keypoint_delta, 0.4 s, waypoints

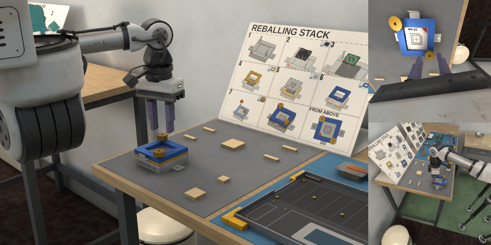R -73 397 1069, 0 100 -1, -84 0 54, 36. Base. Camera 471, -2 34 94, 100 5 0

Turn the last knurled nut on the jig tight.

R500430500500501500500501500 B500500500
